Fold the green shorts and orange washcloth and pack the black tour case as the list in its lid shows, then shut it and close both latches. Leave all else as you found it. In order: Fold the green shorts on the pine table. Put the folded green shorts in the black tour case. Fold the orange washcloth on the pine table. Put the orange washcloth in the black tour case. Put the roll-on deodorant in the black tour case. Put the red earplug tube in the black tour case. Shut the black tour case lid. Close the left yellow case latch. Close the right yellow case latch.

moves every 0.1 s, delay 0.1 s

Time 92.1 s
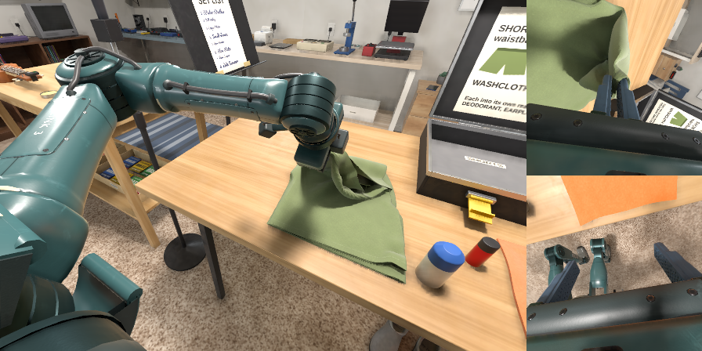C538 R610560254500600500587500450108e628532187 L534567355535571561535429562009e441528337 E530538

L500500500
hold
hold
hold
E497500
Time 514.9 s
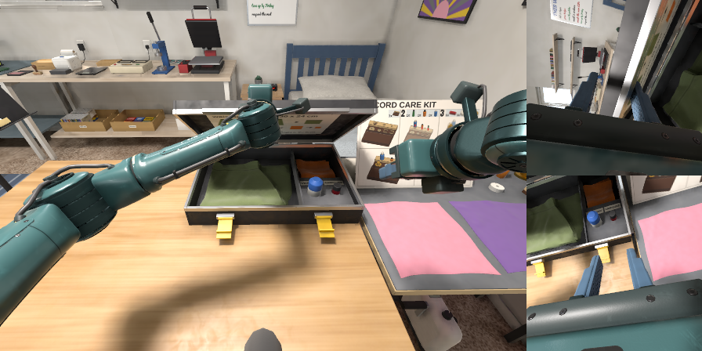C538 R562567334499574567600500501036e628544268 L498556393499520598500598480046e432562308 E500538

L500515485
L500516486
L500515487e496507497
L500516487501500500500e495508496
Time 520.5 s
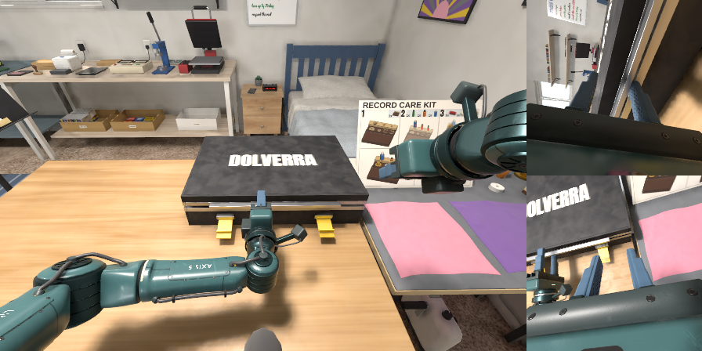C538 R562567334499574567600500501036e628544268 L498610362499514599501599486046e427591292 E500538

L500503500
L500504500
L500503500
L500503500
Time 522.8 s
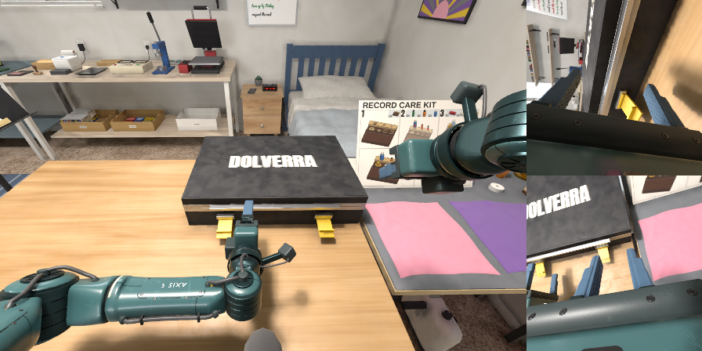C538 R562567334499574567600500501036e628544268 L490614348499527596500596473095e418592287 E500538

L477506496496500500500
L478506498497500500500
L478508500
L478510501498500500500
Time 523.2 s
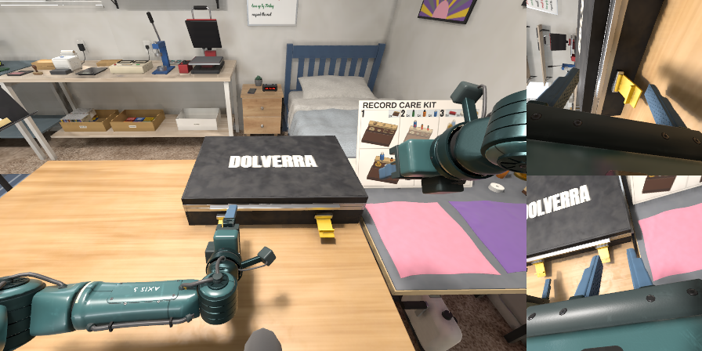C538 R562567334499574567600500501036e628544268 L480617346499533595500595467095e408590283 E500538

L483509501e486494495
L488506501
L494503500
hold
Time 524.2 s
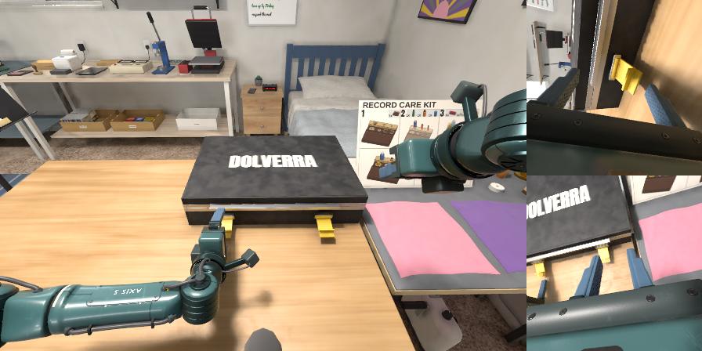C538 R562567334499574567600500501036e628544268 L473620347499534594500594466095e402588280 E500538

L500501512
L500500511
L500500508
L500498505
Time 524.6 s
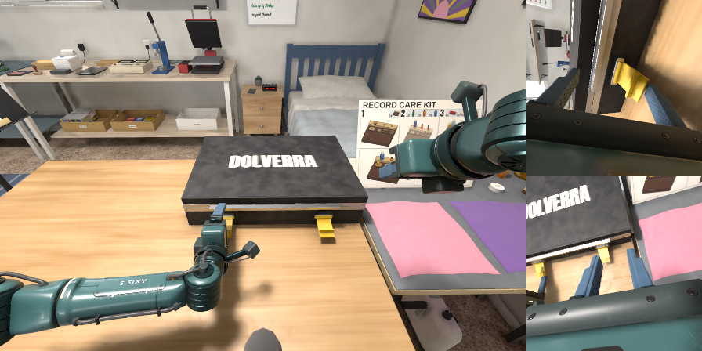C538 R562567334499574567600500501036e628544268 L473620352498535594501594465095e403587282 E500538

L500496503
L500493502
L500489501
L499488500
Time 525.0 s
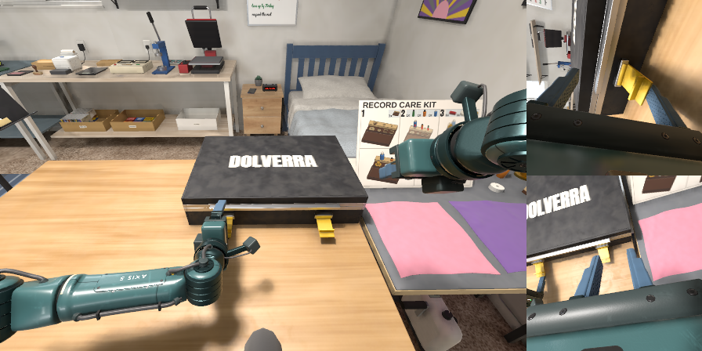C538 R562567334499574567600500501036e628544268 L473618353498535594500594465095e403587283 E500538

L499488499
L500489499
L500491499
L500491500
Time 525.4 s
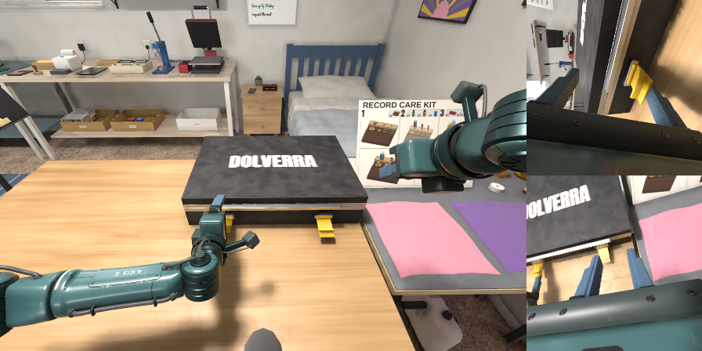C538 R562567334499574567600500501036e628544268 L473613352498535594500594465095e402585283 E500538

L500490501e499493504
L501490503
L500490504
L500491505
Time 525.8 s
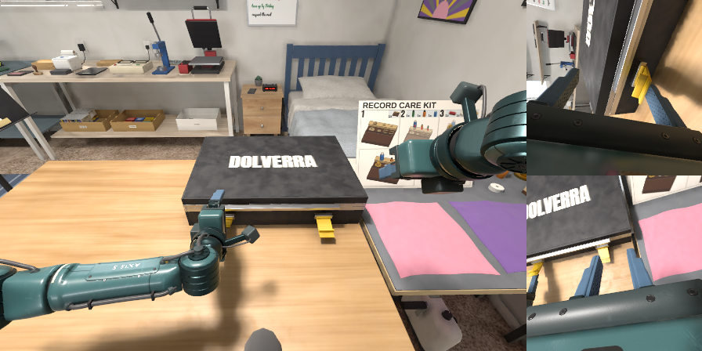C538 R562567334499574567600500501036e628544268 L473610353498535594500594465095e402583284 E500538

L500491506
L500492507
L500493507
L500495506
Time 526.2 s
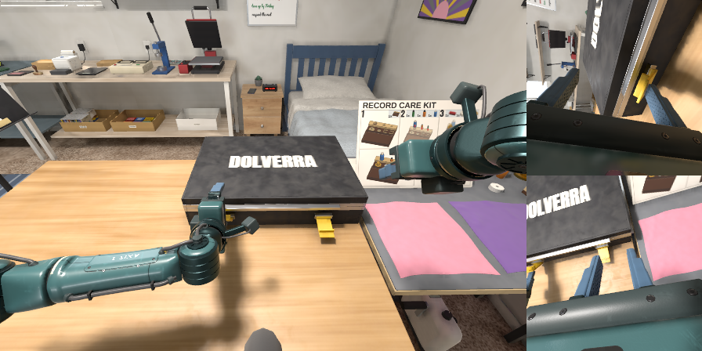C538 R562567334499574567600500501036e628544268 L473606356498535594501594465095e402582286 E500538

L500497505
hold
hold
hold
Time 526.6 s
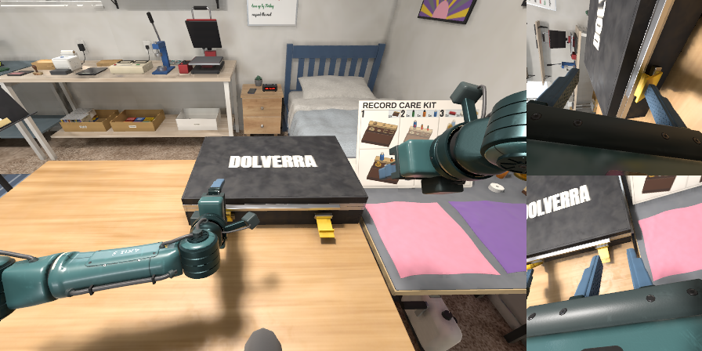C538 R562567334499574567600500501036e628544268 L473605357498535594501594465095e402581286 E500538

L500499501
L500498502
L500497504501501500500
L500497504
L499498504501500500500
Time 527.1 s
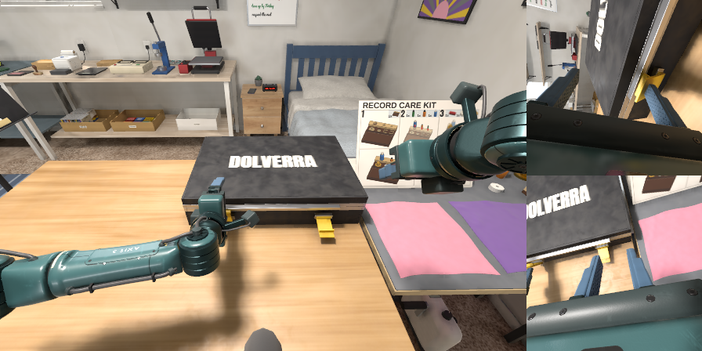C538 R562567334499574567600500501036e628544268 L473604358499534594500594466095e402581287 E500538

L500499503
L500499503
L500499503
hold
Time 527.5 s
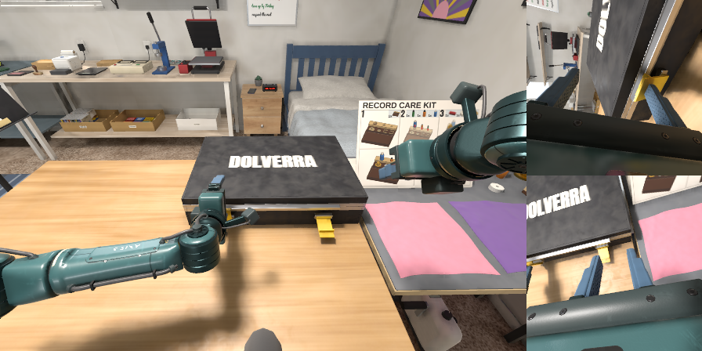C538 R562567334499574567600500501036e628544268 L473603360499534594500594466095e402580287 E500538

L500500502
L500500503
L500500503
L500499502
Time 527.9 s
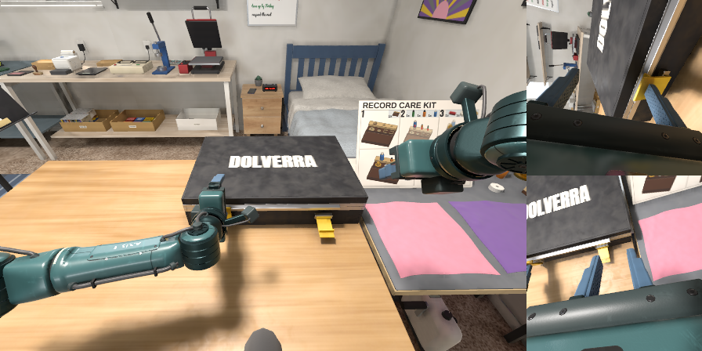C538 R562567334499574567600500501036e628544268 L473603361498534594500594466095e402580287 E500538

L500499502
L500499502
L500500502
L500500502
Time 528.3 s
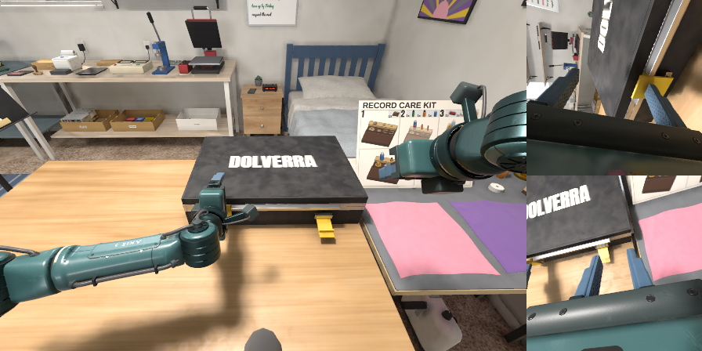C538 R562567334499574567600500501036e628544268 L473603361499534594500594466095e402580287 E500538

hold
hold
hold
L503501493
L508502486
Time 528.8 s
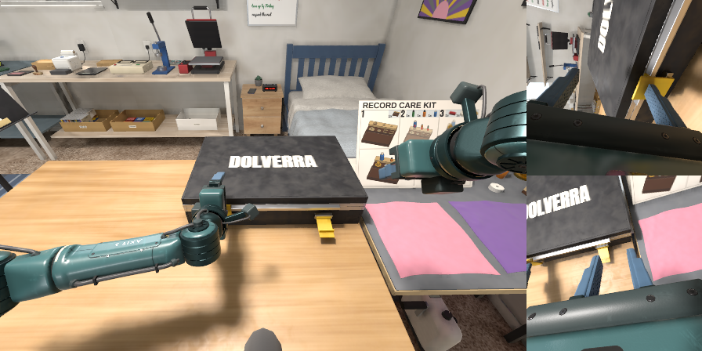C538 R562567334499574567600500501036e628544268 L473603362499534594500594466095e402580288 E500538

L515503483
L521504484499500500500
L527505487e522509509
L530506490e526509510
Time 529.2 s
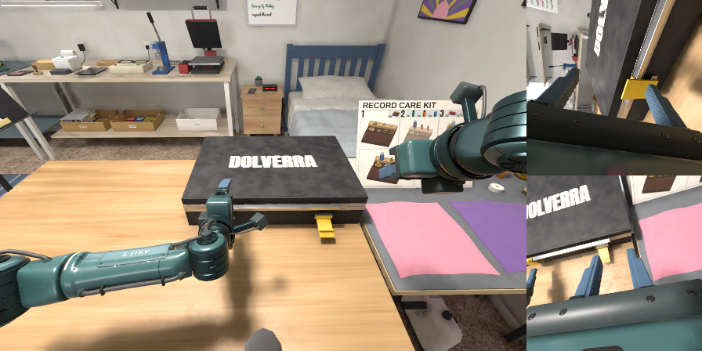C538 R562567334499574567600500501036e628544268 L479604356499534594500594466095e406583288 E500538

L532506492e529510508
L533506493e532510507
L534507493e533510506
L536508493e535510505
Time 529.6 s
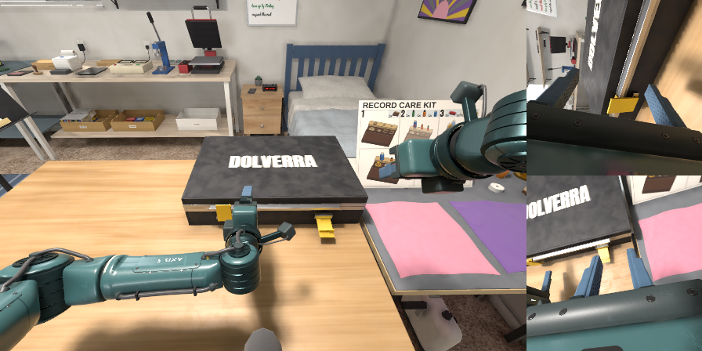C538 R562567334499574567600500501036e628544268 L492607352499534594500594466095e419587292 E500538

L537507494e536508503
L537507494e536507502
L537508494e536506500
L536509494e536505499
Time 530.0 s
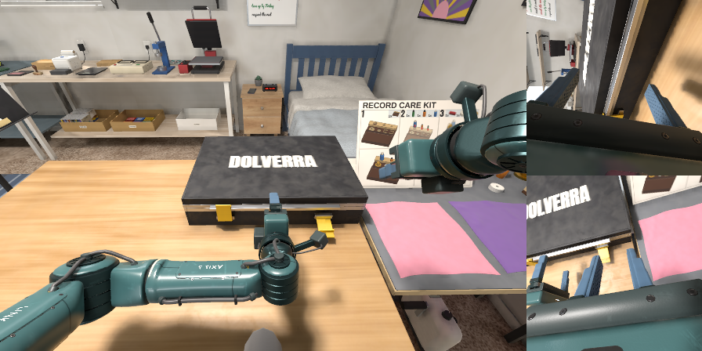C538 R562567334499574567600500501036e628544268 L508610349499534594500594466095e434591294 E500538

L536508494
L535508495
L535509497
L535510498
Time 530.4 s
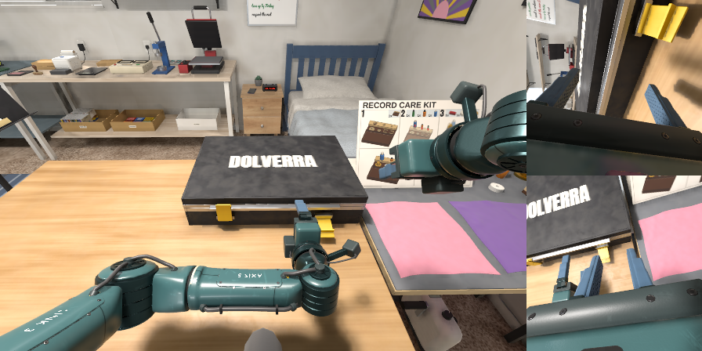C538 R562567334499574567600500501036e628544268 L523613347498534594500594466095e449593292 E500538

L535511499
L533510501
L526508501
L518506501
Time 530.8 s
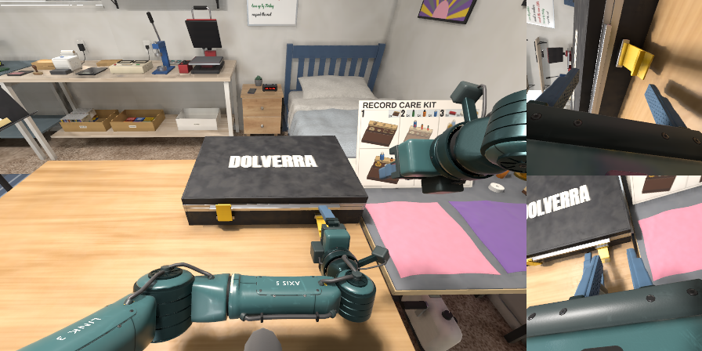C538 R562567334499574567600500501036e628544268 L538618347498534594500594466095e465593289 E500538

L509503501
L503501500
hold
hold
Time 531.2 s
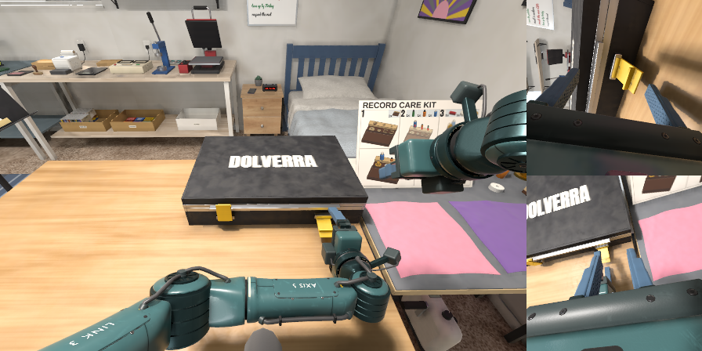C538 R562567334499574567600500501036e628544268 L543619347499534594500594466095e470592287 E500538

L499501503
L500502506
L500502510
L500502511
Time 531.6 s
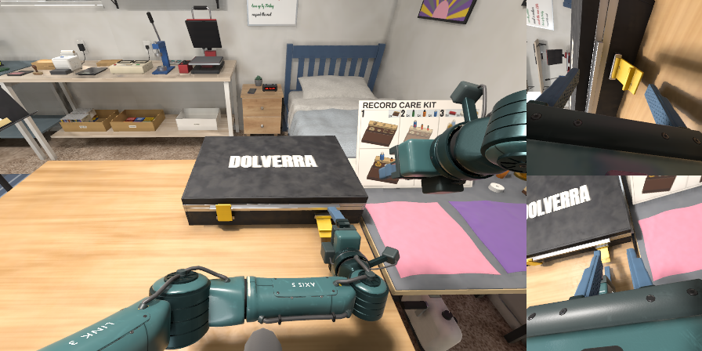C538 R562567334499574567600500501036e628544268 L543620349499534594500594466095e470592287 E500538

L499501511
L500500509
L500498506
L500496503e500496504
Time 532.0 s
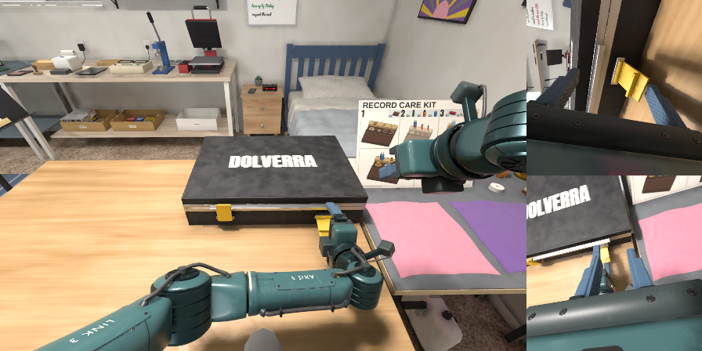C538 R562567334499574567600500501036e628544268 L543620353499534594500594466095e471591288 E500538

L500493501e499495505
L500490501
L499489500
L499489499
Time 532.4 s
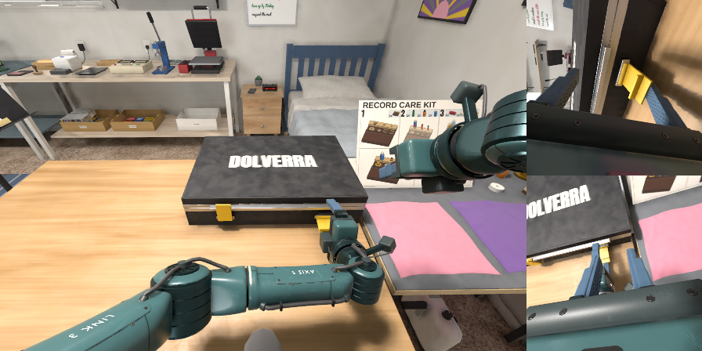C538 R562567334499574567600500501036e628544268 L543618354499535594500594465095e470589290 E500538

L500490499
L500490499
L500490500
L500490501
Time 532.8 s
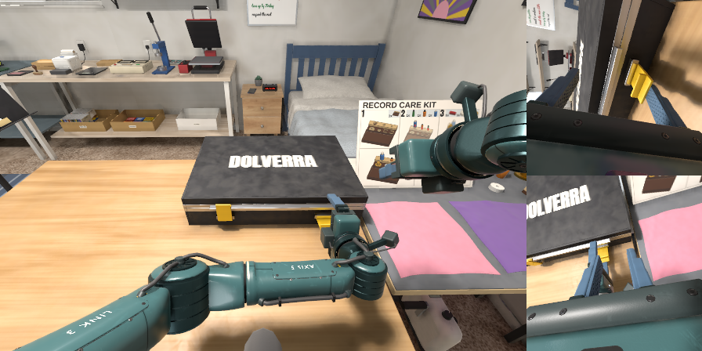C538 R562567334499574567600500501036e628544268 L543613353499534594500594466095e470588291 E500538

L501490503
L500490504
L500490505
L500492506
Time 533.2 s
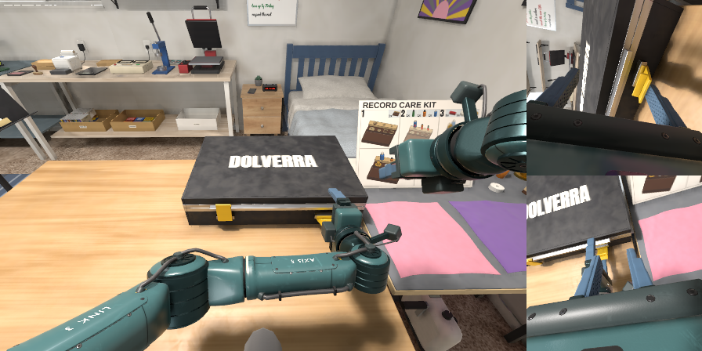C538 R562567334499574567600500501036e628544268 L543609354499534594500594466095e469587292 E500538

L500493507
L500493507
L500494506
L500496504
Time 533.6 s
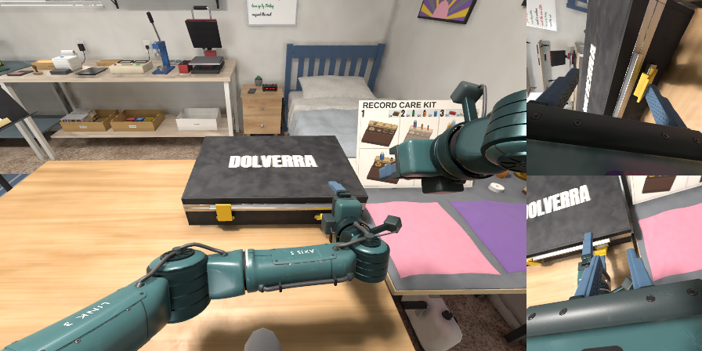C538 R562567334499574567600500501036e628544268 L543606357499535594500594465095e470585293 E500538

L500499502
L500500501
hold
hold
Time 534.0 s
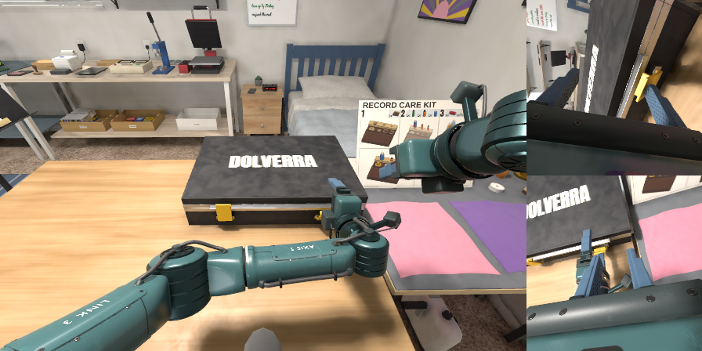C538 R562567334499574567600500501036e628544268 L543605358499534594500594466095e470584293 E500538

L500499501
L500499502
L500498504
L501498504501499499500
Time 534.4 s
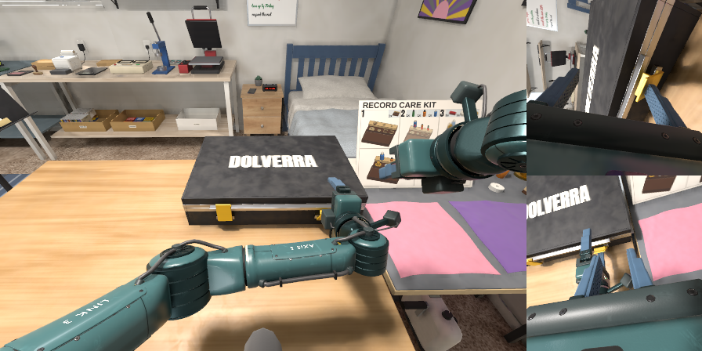C538 R562567334499574567600500501036e628544268 L543604359499534594500594466095e470584294 E500538

L501498503
L500498503500500500500
L499499503
L499499503
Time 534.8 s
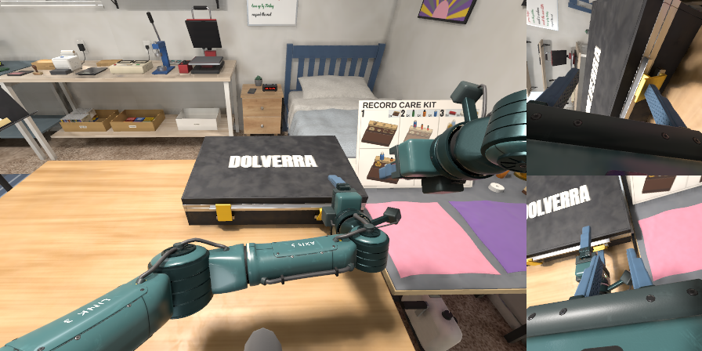C538 R562567334499574567600500501036e628544268 L543603360498534594501594466095e470584294 E500538

L500500503
L500499503
L500499502
L500499502
